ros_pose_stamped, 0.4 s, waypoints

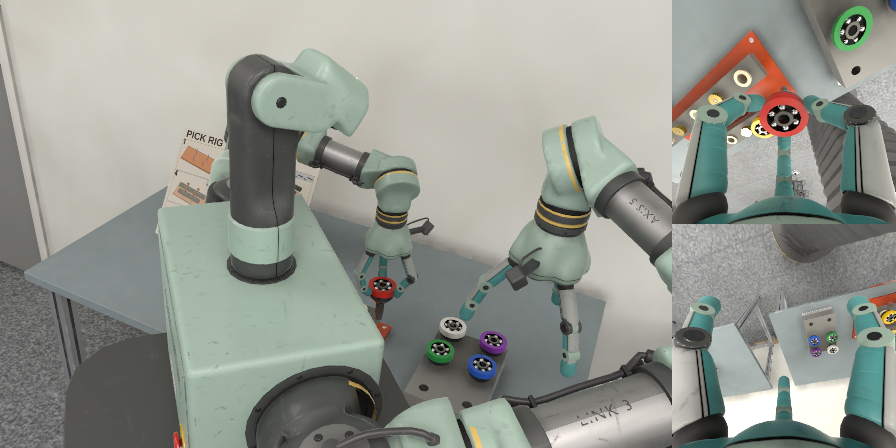R 383 14 445, 0 0 -100, 0 100 0, 142, tips 0 -82 147, 71 41 147, -71 41 147. L 368 433 204, 0 0 -100, 64 -77 0, 50, tips 0 33 146, 29 -16 146, -29 -16 146. Base. Camera -90 -515 971, 30 80 -52, 95 -31 6
right_pose: {position: {x: 0.3834, y: 0.0143, z: 0.4452}, orientation: {x: -0.001, y: -1.000, z: 0.000, w: 0.002}}
right_gripper: {position: 0.1421}
right_thumb: {thumb_x: 0.0000, thumb_y: -0.0818, thumb_z: 0.1467}
right_index: {index_x: 0.0707, index_y: 0.0408, index_z: 0.1467}
right_middle: {middle_x: -0.0707, middle_y: 0.0408, middle_z: 0.1467}
left_pose: {position: {x: 0.3684, y: 0.4330, z: 0.2036}, orientation: {x: -0.940, y: -0.341, z: -0.001, w: 0.001}}
left_gripper: {position: 0.0501}
left_thumb: {thumb_x: 0.0000, thumb_y: 0.0325, thumb_z: 0.1458}
left_index: {index_x: 0.0288, index_y: -0.0161, index_z: 0.1461}
left_middle: {middle_x: -0.0293, middle_y: -0.0165, middle_z: 0.1457}
base: {forward: 0.0000, left: 0.0000, turn_left: 0.000}

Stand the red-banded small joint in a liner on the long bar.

right_pose: {position: {x: 0.3832, y: 0.0141, z: 0.4453}, orientation: {x: -0.001, y: -1.000, z: 0.001, w: 0.002}}
left_pose: {position: {x: 0.3613, y: 0.5193, z: 0.2180}, orientation: {x: -0.939, y: -0.344, z: -0.001, w: 0.000}}
left_gripper: {position: 0.0351}
left_thumb: {thumb_x: 0.0000, thumb_y: 0.0214, thumb_z: 0.1424}
left_index: {index_x: 0.0137, index_y: -0.0075, index_z: 0.1405}
left_middle: {middle_x: -0.0146, middle_y: -0.0084, middle_z: 0.1409}
base: {forward: 0.0000, left: -0.0001, turn_left: 0.000}
